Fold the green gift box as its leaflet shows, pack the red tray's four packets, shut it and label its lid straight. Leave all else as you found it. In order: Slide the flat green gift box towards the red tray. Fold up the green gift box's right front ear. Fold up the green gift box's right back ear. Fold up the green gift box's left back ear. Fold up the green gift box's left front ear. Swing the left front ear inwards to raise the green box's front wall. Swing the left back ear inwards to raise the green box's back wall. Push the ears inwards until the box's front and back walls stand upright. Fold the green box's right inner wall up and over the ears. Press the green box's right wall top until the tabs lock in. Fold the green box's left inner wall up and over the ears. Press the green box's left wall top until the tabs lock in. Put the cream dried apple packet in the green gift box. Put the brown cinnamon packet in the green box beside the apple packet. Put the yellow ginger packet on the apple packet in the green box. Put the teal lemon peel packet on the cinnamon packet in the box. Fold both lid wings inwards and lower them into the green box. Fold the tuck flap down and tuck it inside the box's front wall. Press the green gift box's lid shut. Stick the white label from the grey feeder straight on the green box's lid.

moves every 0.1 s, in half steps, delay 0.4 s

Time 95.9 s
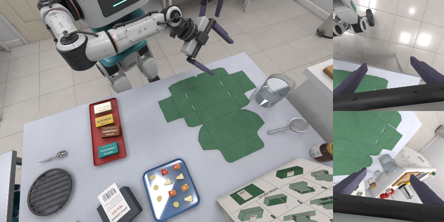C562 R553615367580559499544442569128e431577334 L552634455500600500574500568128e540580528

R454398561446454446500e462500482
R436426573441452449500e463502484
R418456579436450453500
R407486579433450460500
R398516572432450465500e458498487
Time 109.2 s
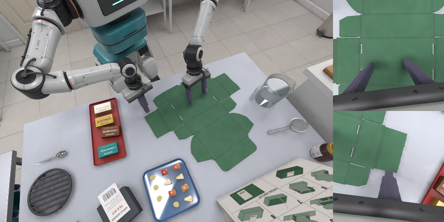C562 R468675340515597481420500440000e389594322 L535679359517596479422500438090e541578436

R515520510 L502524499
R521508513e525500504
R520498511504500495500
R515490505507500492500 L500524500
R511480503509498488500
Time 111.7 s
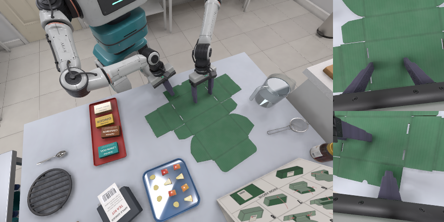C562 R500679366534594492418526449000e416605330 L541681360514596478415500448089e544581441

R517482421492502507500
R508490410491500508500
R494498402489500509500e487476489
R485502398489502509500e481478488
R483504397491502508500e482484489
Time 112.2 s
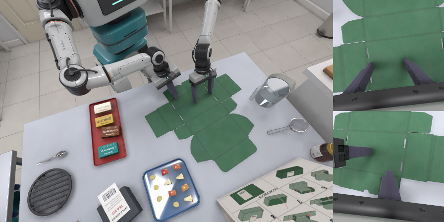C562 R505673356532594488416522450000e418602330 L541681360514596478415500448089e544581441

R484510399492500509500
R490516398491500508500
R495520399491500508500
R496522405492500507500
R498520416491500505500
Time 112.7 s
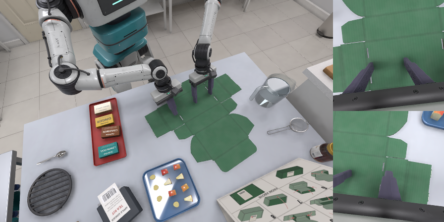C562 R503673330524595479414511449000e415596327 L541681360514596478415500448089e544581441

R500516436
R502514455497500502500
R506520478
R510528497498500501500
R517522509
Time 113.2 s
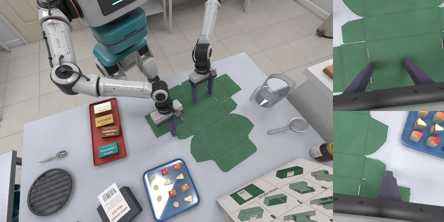C562 R501677305518594472414501449000e415597327 L541681360514596478415500448089e544581441

R523508512
R519498510502500496500
R513488506504500491500
R509480504508500486500
R513474506512500481500
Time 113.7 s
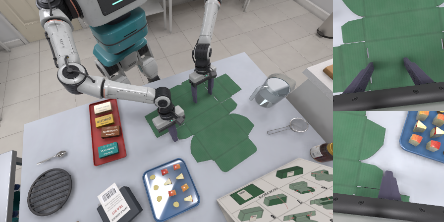C562 R503681302517594470414499449000e419599329 L541681360514596478415500448089e544581441

R517472509513500479500
R522470510513498479500
R527470515511498480500
R534472520511500482500
R546480529507500489500
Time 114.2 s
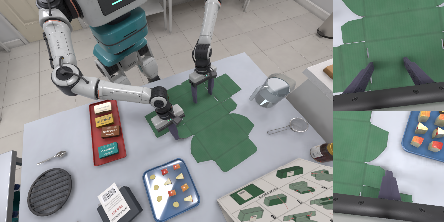C562 R505677303527593476414512450000e415598328 L541681360514596478415500447089e545581441

R559490538
R565500537500500500500 L498524504
R567512536499500503500
R561528534
R554540529
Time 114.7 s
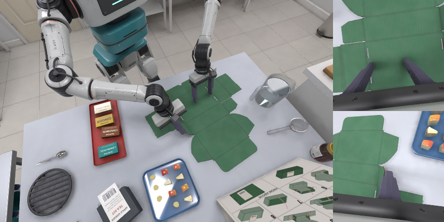C562 R513669308539590483417527451000e411598326 L542681360514596478415500447089e545581441

R537544520
R523540512
R512524505
hold
R502504499
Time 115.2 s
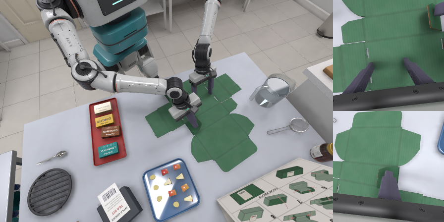C562 R528675317538591483417526451000e428600334 L542681360514596477415500447089e544581441

hold
hold
hold
R501506497
hold
R499506498
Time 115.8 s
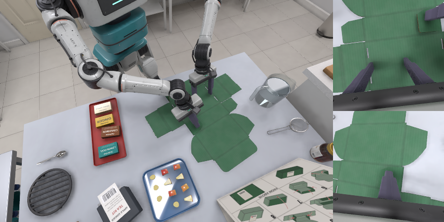C562 R530679318539591483417526451000e431603337 L542681360514596477415500447089e545581441

hold
hold
R499496510499500503540 L498524504501500502460
R496484525499500503540 L498524504501500502460
R491474540499498503540 L498524504503500501460
R483474547500498504540e489476485
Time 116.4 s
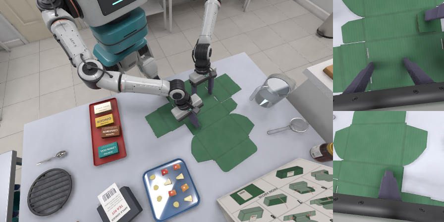C562 R530679318539591483417526451000e431603337 L542681360514596477415500447089e545581441

R473480550501498506540
R466490554502498508540 L500522504500500500460
R469500550500500512540 L504510507500500500460
R479508549498500517500 L507494508502500499460
R490514547498498520500 L525476507502500499460
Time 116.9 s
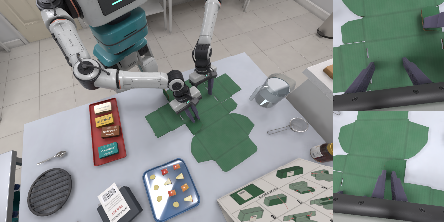C562 R527674326537591482417524450027e429599335 L541681360514597478415500447073e544581440

R494518542495500519500 L549460504497500499460
R497522539495500519500 L573464507496500498480
R499526535495500519500 L589478507496502498500
R501528522496500514500 L596486503495502499500
R499530510 L597494497494500497500
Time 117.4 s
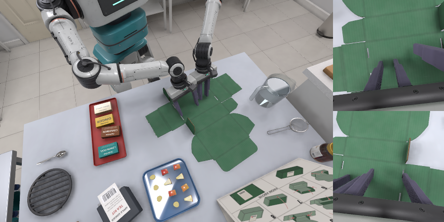C562 R521674340526595482415513449085e431597335 L543679361514597478415500448020e545579442

R499530503 L594504488495500496500
R500528500 L590514476495500496500
R500528500 L586524469493500495500
L578528467493500495500
L558524472495500496500
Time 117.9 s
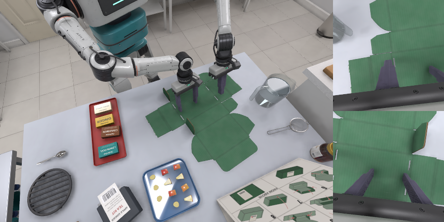C562 R520681347513597478414500449085e440599343 L567673362516595473414500449000e549580449

L536518479
L517524486
L501530490499500498500
L486524487
L481508483
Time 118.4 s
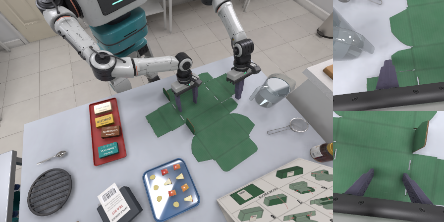C562 R520681347514596477414500449085e440600344 L588677356518593469414500449000e544591440

L485496486498500504500
L489488488494500510500
L487480489491502517500
L484478488489502520500
L480476486487500521500
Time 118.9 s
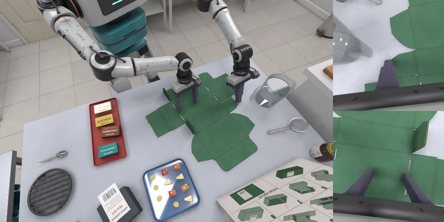C562 R520681347514596477414500449085e440600344 L588681353520593468414501448000e541595437

L477474483488500523500
L469474478488502523500
L463478475489502520500
L452486468
L441492462
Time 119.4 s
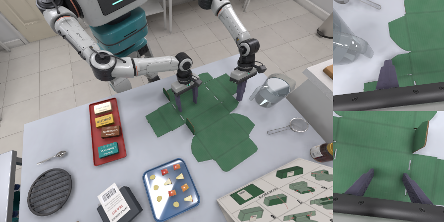C562 R520681347513596477414500449085e440600344 L587675352510592461415487448000e543594440

L440498460500500500500
L439512461502500499500
L441530462
L451542466e478510473
L466544476500500500500
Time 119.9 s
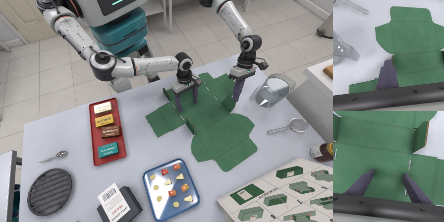C562 R520681347513596477414500449085e440600344 L576669346498589455417473451000e544592441

L479540484
L492528493
hold
hold
hold
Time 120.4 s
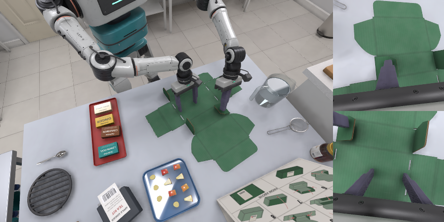C562 R520681347513596477414500449085e441600344 L562675337499590456417474450000e540593435

hold
L503506498
L503508498
hold
hold
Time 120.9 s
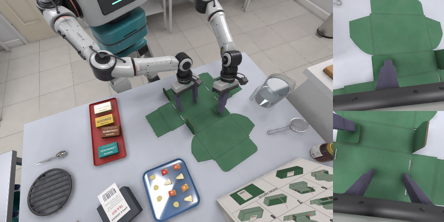C562 R520681347513596477414500449085e441600344 L561678337499590455417474450000e538595434

L496498509503500501500
L488490523505502501500
L480480541508504502500
L475478558510504501500
L480482574510502497500
L489490585510500494500
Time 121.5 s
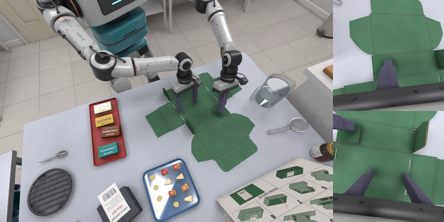C562 R520681347513596477414500449085e441600344 L561678338499590456417475450000e539595435

L503496593510500494500
L513502596512502493500
L520506599512502493500
L522510598512500493500e516476564
L522514598512500493500e511476560
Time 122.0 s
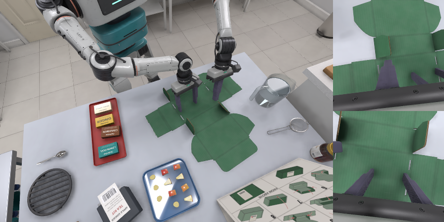C562 R520681347513596477414500449085e441600344 L555673355501593463416481450000e549583449

L519520597512500493500e509484560
L516524592510500494500
L513526583509500495500e505510562
L510522561507500496500e503520554
L508518542506500499500
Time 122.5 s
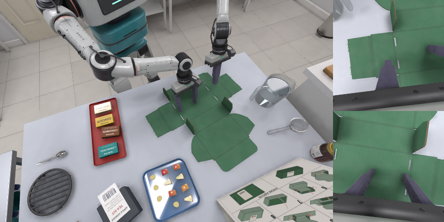C562 R520681347513596477414500449085e441600344 L559674382508596472414492449000e554576468

L501524518
L496528500
L487522489
L480508486
L479502484498502504500
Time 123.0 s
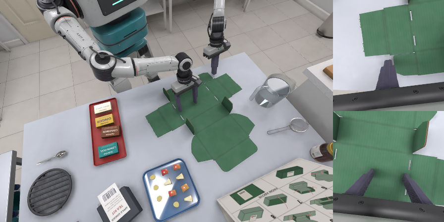C562 R520681347513596477414500449085e440600343 L562679402512597478414499449000e556578482

L487492489496502509500
L491482492491500517500
L487476489489500520500
L485472486487502521500
L479470484485502522500
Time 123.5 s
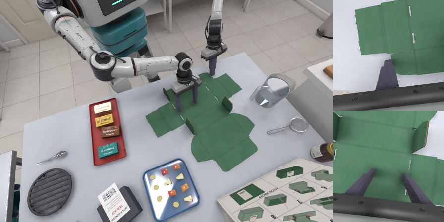C562 R520681347513596477414500449085e440600343 L560681401513597479414500449000e556579480

L475472480487500521500
L467476475489500518500
L452482468494500513500
L442490464497500506500e502492476
L440498460500500500500e502488464
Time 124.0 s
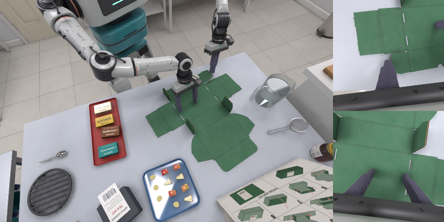C562 R520681347514596477414500449085e440600343 L558674400498595470415483450000e555579488

L438512460e501490446
L441530462e500504444
L451538466500500500500
L466542476
L478540485
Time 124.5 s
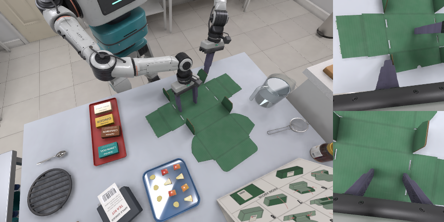C562 R520681347514596477414500449085e440600344 L545669393490593466417473451000e555578485

L492526493
hold
L501506497
hold
L500504500
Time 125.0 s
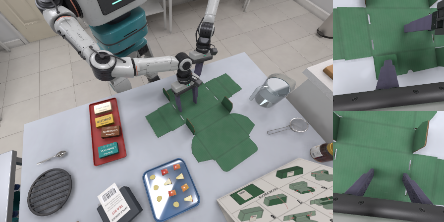C562 R520681347514596477414500449085e440600344 L533678385491594466417474451000e555581473

L492496509502500499500
L480486521504500495500
L470476533507500492500
L468468544507500489500
L485470562513500486500
L508480571519500485500e498468517
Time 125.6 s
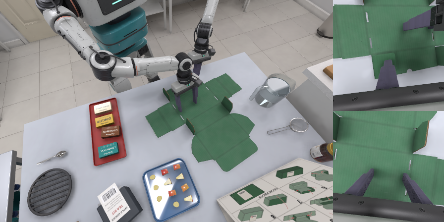C562 R520681347514596477414500449085e440600344 L531678387492594467417476451000e555581473

L537500553522500485500
L558512525521500488500
L553500493
L537480467505500497500
L528468456502500499500
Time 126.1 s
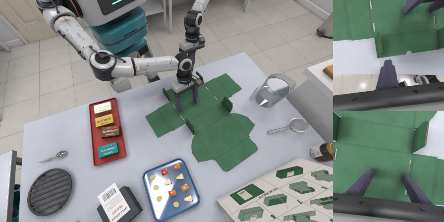C562 R520681347514596477414500449085e440600344 L528671402505597477414492449000e555574478

L529464451
L534468446
L535476441
L538488437
L539500439e490498455
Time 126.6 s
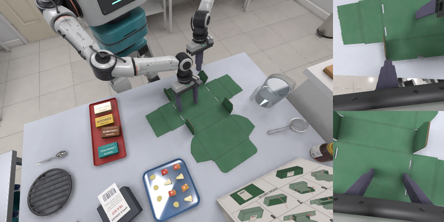C562 R521681347514596477414500449085e441599344 L538667398509599486414500448000e555571473

L538510441e489504453
L534516443
L529518454
L523516464
L515514478
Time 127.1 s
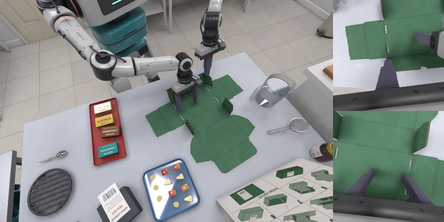C562 R521681347514596476414500450085e441600344 L547661384509599485414500448000e553569464

hold
hold
hold
L512500481494502497500
L526492460486504492500
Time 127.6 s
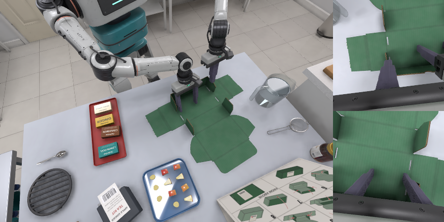C562 R521681347514596477414500450085e441600344 L552664375509599485414500448000e551572455

L538484434480504489500
L547482418477504488500
L555490406480502489500
L558498400482500489500
L556504397483500491500
